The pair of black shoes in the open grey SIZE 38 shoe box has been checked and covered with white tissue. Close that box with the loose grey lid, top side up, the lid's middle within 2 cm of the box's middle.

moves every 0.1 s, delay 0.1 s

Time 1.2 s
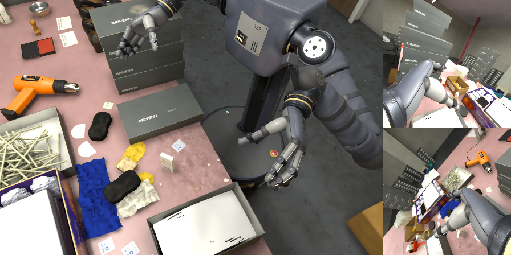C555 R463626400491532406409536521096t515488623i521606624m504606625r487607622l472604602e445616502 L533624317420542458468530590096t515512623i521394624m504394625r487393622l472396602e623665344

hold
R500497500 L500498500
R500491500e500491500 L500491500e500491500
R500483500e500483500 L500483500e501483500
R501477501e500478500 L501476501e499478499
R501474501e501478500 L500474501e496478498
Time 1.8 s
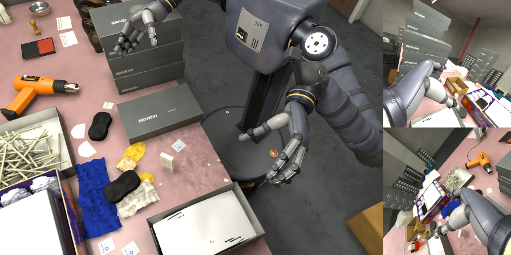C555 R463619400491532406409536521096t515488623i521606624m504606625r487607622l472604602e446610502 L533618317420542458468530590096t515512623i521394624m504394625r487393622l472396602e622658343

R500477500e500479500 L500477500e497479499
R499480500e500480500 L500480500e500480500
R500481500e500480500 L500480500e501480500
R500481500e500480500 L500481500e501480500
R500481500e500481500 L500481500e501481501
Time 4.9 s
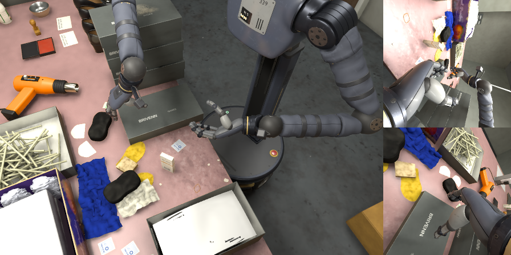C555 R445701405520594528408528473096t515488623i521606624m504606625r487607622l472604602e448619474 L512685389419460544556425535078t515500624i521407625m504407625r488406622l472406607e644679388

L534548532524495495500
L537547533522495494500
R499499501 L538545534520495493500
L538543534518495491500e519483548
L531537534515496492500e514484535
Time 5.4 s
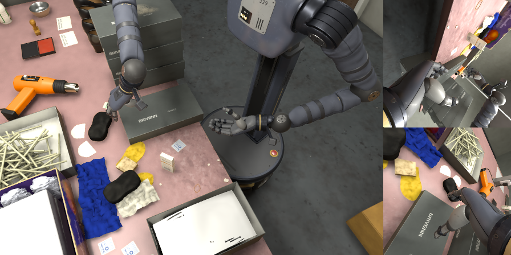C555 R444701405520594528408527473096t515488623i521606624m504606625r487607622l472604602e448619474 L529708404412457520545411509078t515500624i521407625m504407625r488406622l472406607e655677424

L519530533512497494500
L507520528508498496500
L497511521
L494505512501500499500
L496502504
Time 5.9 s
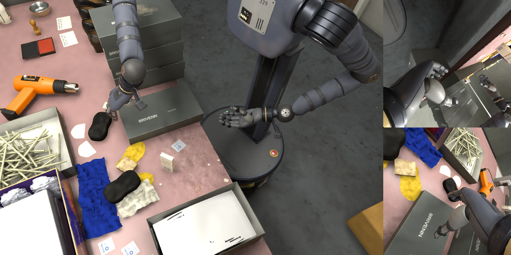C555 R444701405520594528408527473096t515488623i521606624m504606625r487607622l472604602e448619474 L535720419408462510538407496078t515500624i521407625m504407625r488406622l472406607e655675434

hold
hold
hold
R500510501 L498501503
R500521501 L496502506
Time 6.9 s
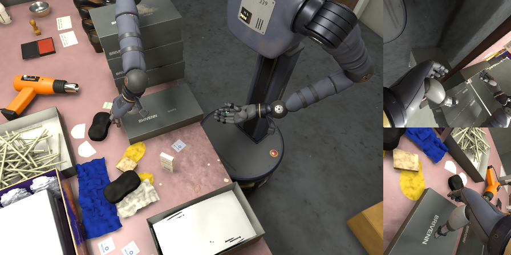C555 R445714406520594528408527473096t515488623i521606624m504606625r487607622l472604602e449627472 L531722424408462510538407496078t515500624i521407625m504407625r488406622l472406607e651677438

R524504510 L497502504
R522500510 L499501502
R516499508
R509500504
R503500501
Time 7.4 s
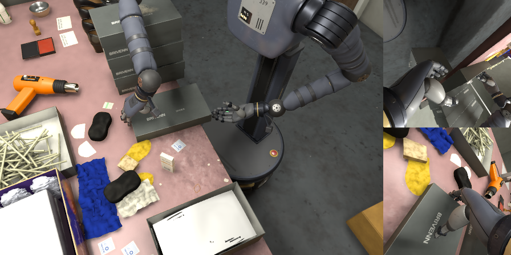C555 R455716411519594528408527473096t515488623i521606624m504606625r487607622l472604602e448627474 L530723426408462510537407496078t515500624i521407625m504407625r488406622l472406607e650678438

hold
hold
R492491494500501501500 L491499494500501500500t500495500i500505500m500505500r500505500l500504502
R485483487499501503500 L482499488
R484481481498501505500 L476500488500497501500i500505500m500505500r500505500
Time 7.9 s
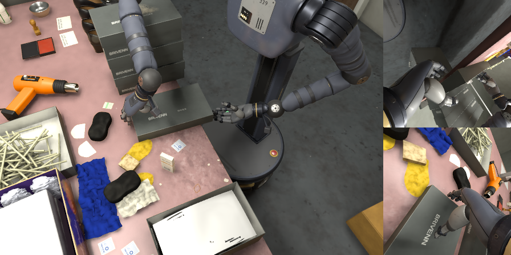C555 R451711407517595527407524474096t515488623i521606624m504606625r487607622l472604602e448625473 L525722422408462510538407496070t515496624i521411625m504411625r488410622l472409609e649681433

R486483479497501507500 L475500494500493501500t500496500i500505500m500505500r500505500l501507501
R488484478496502509500 L476500499500492501500t500496500i500505500m500505500r500505500
R489485477495502511500 L481500501500493500500t500496500i500505500m500505500r500505500l500505500
R491488475495502512500 L488499500500496500500t500496500i500505500m500505500r500505500l500504500
R492490473495502513500 Lt500496500i500505500m500505500r500505500l500504500
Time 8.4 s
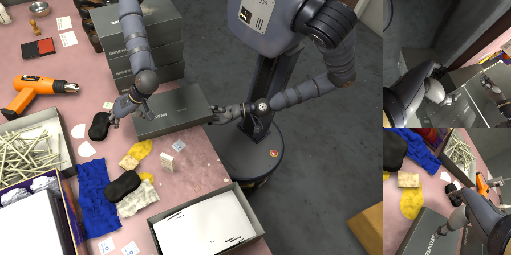C555 R445704396502598520403507476096t515488623i521606624m504606625r487607622l472604602e452622465 L515722421408461500539408500059t515491624i521418625m504417625r488417622l473417609e640686438

R492494472494503514500 L499499499t500496500i500505500m500505500r500505500l500504500
R493499472493503514500 L500498500t500496500i500505500m500505500r500505500l500504500
R494509476494503512500 L499497500t500496500i500505500m500505500r500505500l500504500
R496518479495502511500 L498497500t500496500i500505500m500505500r500505500l500504500
R497525485497501508500 L498498499t500496500i500505500m500505500r500505500l500504500
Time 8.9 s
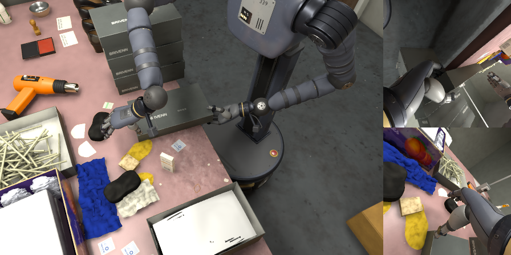C555 R440708380479597509404481481096t515488623i521606624m504606625r487607622l472604602e461627452 L515721421408461500539408500044t515485624i521426625m504426625r488425622l473424609e640686436

R499528490498501505500 L499498499t500495500i500505500m500505500r500505500l500504500
R500525496498501503500 L499497500t500495500i500505500m500505500r500505500l500504500
R501520498 L498497500t500495500i500505500m500505500r500505500l500499500
R500515499 L498498500t500495500i500505500m500505500r500505500
R500512500500500501500e504512500 L499498500t500501500i500505500m500505500r500505500
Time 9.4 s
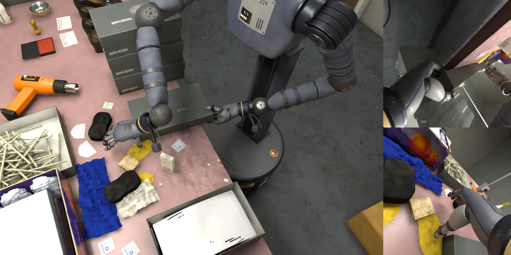C555 R440719378475597508404477483096t515488623i521606624m504606625r487607622l472604602e467636448 L514720421408461500539408500031t515479625i521433625m504433625r488432622l473424609e640687433

R501509501e502512502 L499498499t500502500i500505500m500505500r500505500
R501506500e501509504 L499498499t500502500i500505500m500505500r500505500
L499498500i500505500m500505500r500505500l500499500
L499497500i500505500m500505500r500505500
L498497499i500505500m500505500r500505500
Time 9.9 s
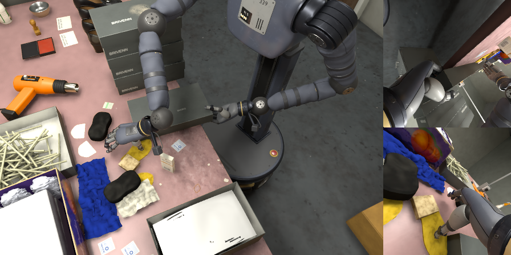C555 R440721378475596508404476483096t515488623i521606624m504606625r487607622l472604602e468640449 L513719420408461500539408500025t515480625i521440625m504440626r488440622l473423609e641687431

L498498499i500505500m500505500r500505500
L499498499i500506500m500505500r500505500
L499498500i500506500m500506500r500505500
Rt501500500 Lt500494499i500502499m500501499r500506500
Lt501485497i500505497m500501498
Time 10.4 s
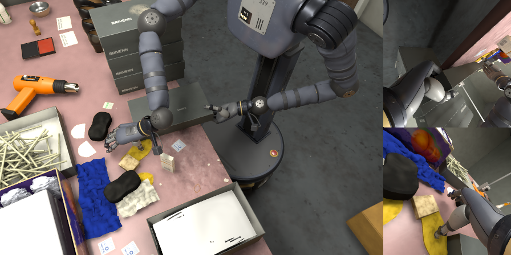C555 R440721378475596508404476483096t515488623i521606624m504606625r487607622l472604602e468640449 L513718420408461500539408500018t515480625i521447626m504448625r488447622l473423609e641688428

Lt502477495i499507496m500502498
Lt502479494i499508496m500503498r501505498
Lt501482496m500504499r501507497
Lt501484496i500506498
Rt501500500
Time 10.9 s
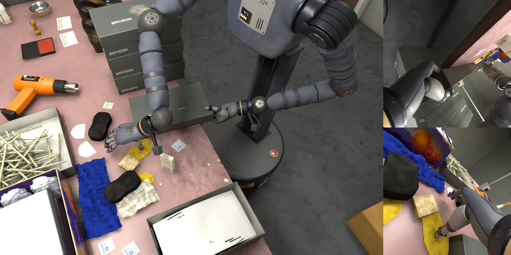C555 R440721378475596508404476483096t515488623i521606624m504606625r487607622l472604602e468640449 L513718420408460500540408500006t515472623i520452623m504451623r488450621l473423609e641687429

Lr501504498
hold
L501502501
hold
Rt502500500 Lr500501499
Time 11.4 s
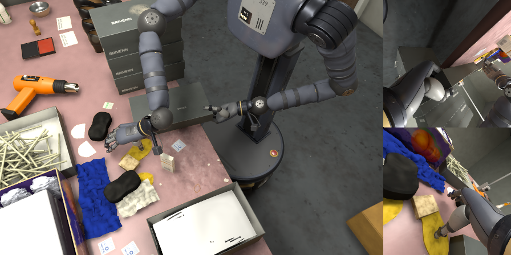C555 R440721378475596508404476483096t515488623i521606624m504606625r487607622l472604602e468640449 L513718420408460500540408500006t515472623i521451623m504451623r488451620l473423609e640687430

hold
hold
R496484500 L500499499
R493467500 L500497499500499500500
R490454501t499500500 L501494499499499501500
R490449502 L502491499498500502500
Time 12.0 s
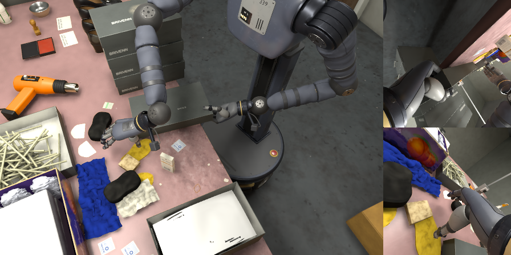C555 R438709378475596508404476483096t516488623i521606624m504606625r487607622l472604602e463632451 L513716420409459500541409501005t515471623i521451623m504451623r488451620l473423609e641687431

R489446503 L502485498498500503500
R490447502 L503480495497499504500
R490448502 L506470485496498507500
R490447503 L509460476495497510500m500502499
R489447504 L513459468494496510500
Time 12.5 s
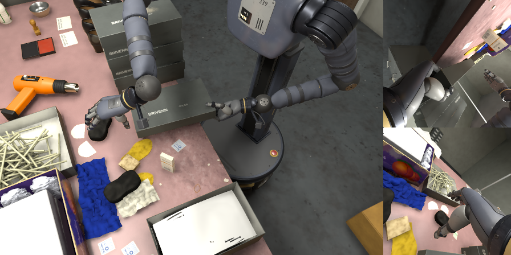C555 R432681380475596508404476483096t515487623i521606624m504606625r487607622l472604602e457614457 L516703414414450501550414507004t515470623i521451624m504450623r488451620l473423609e644684436

R490447504 L515462464494496509500
R490448504 L516467459494496508500m500503498
R490449503 L517472456495496507500
R491457503 L519478454496496506500
R494466503 L520482453497497505500e504499488
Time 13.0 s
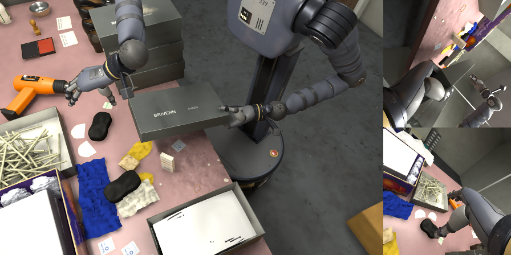C555 R427654382475596508404476483096t515487623i521606624m504606625r487607622l472604602e456600462 L525686392420439501559422520004t515470623i521451624m504450623r488451620l473423609e647682434

R496476502 L520485451498497504500e504500482
R497484501 L520489450499498503500
R498492501 L520492449499498503500i499505498m501504498
L521494449
L521496450
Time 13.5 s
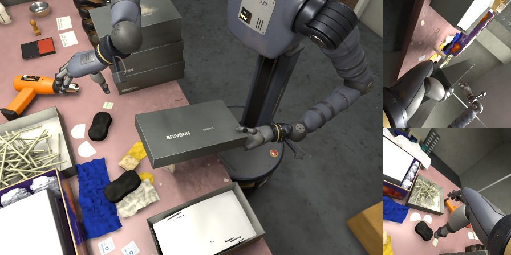C555 R425646382475596508404476483096t515487623i521606624m504606625r487607622l472604602e456596464 L536680365423436500562425524004t515470623i521451624m504450623r488451620l473423609e650681422

R500501500 L521498450m500505497r500500501
L521499449
L521500449e497500472
L521502450r500502499e497498471
L521504450500499499500
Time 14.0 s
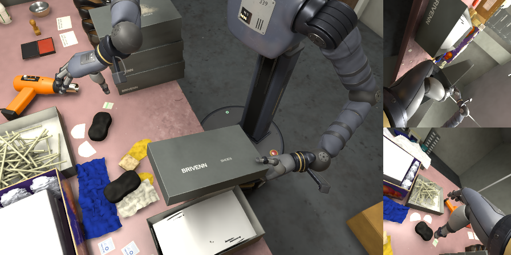C555 R425646382475596508404476483096t515487623i521606624m504606625r487607622l472604602e456597464 L549680335423436500562425524004t516470623i520451624m504451623r488451620l473423609e649681407

L521507450501499498500
L520510453502500497500
L517514462503500495500
L512516472503500494500
L507515485502500495500
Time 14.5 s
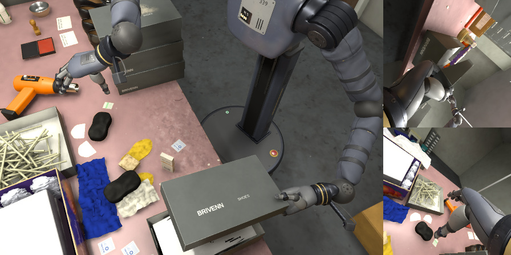C555 R425646382475596508404476483096t515487623i521606624m504606625r487607622l472604602e456597464 L558688314418443498555419521004t516470623i520451624m504451623r488452620l473423609e647678392

L503511495502499496500
L501506499t500486496m501506496r500500501
hold
hold
L499500501i500504499r500502499
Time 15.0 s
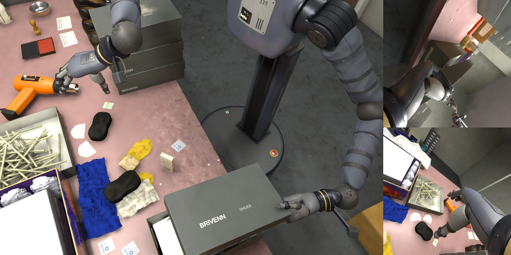C555 R425646382475596508404476483096t515487623i521606624m504606625r487607622l472604602e456597464 L559690313416446496553417520004t516470623i520451623m504451622r488451621l473423609e648677391

hold
hold
L500498500
L499498501
hold
hold
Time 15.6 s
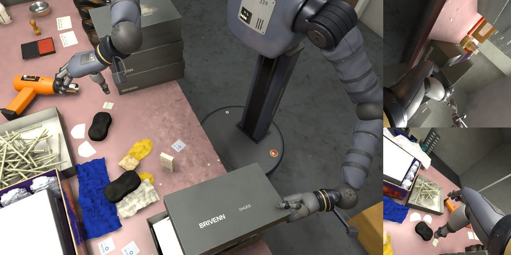C555 R425646382475596508404476483096t515487623i521606624m504606625r487607622l472604602e456597464 L558690313416446496553417520005t516470623i521451624m504451622r488452621l473423609e648677391

L500499500
hold
L500501498500500502500
L500504496500500503500
L500507496500500503500
L500509497
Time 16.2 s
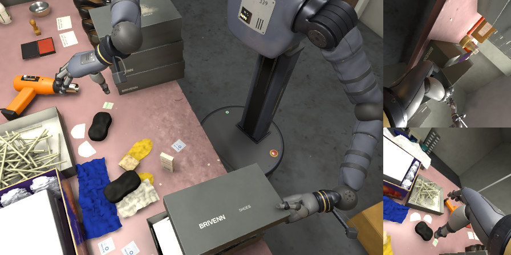C555 R425646382475596508404476483096t515487623i521606624m504606625r487607622l472604602e456597464 L558691312418444496555419520005t516470623i521451624m504451622r488452621l473423609e645679390

L500508498
L501505499
L501503499
L501501497t499486496m501507496
L501501497
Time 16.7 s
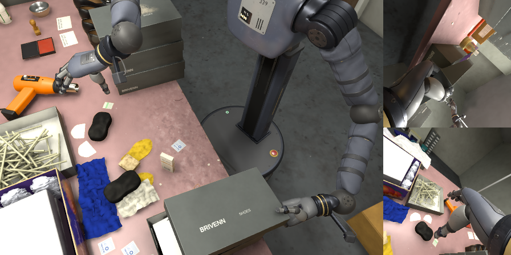C555 R425646382475596508404476483096t515487623i521606624m504606625r487607622l472604602e456597464 L559694311418443496555419520005t515470623i521451624m504451622r488452621l473423609e643680390

L501503498501500501500
L500505499502500501500
L500507499504500501500
L500507499504500501500
L500506500504500501500
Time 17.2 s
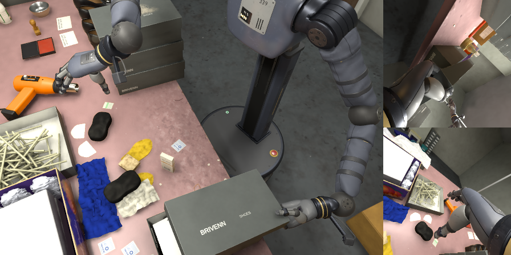C555 R425646382475596508404476483096t515487623i521606624m504606625r487607622l472604602e456597464 L559697310418443494556419517005t515470623i521451624m505451622r488452620l473423609e642681389

L500506500503500501500
L500506500i500503499m500506497e494506502
L500504500e493506503
Le496503502
L500500500
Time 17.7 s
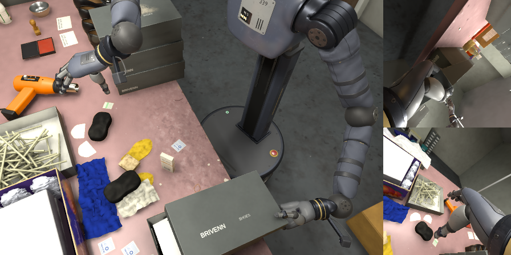C555 R425646382475596508404476483096t515487623i521606624m504606625r487607622l472604602e456596464 L559700310419442492556419514005t515470623i521451624m506451622r488452620l473423609e640682390

hold
hold
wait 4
L501503499501501500500t500493498i500501499m499503498
L500507499t499500500i500501500m500501500r500499500
L500508500501501499500t500501500i500498500m500498500r500498500l500498500
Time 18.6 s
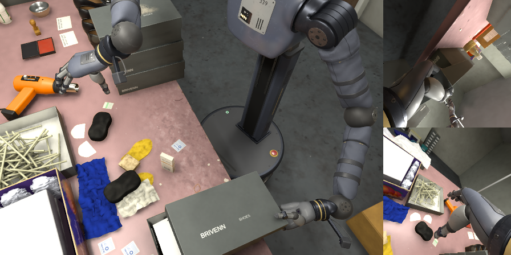C555 R425646382475596508404476483096t515487623i521606624m504606625r487607622l472604602e456596464 L559702309418443493556418513007t515472623i521450624m505452621r488451621l473423609e639683389

L500508500502502499500t500502500i500497500m501496501r500497500l500497500
L500508500t501502500i500496500m501495501r500496500l500495500
L499508500502502499500t501507501i500486501m501486502r500489500l500492500
L499508500t501517501i501476501m500477503r499470501l500486498
L500508500501502499500t500519501i500474501m499473503r500467500l500485496
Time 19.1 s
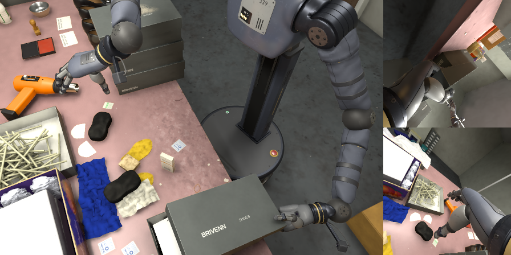C555 R425646382475596508404476483096t515487623i521606624m504606625r487607622l472604602e456596464 L559706309417444494555417508037t515484624i522432625m507433624r487430622l472409608e637683387

L502508502501502498500t500512500i500480500m498480501r501478500
L505507504502501497500t500503500i499490500m498489500r501491499l500497499
L508507507502501497500t500498500r500499500l500501500
L509508510501501496500l500503501
L509508511501501496500r500501501l500505502
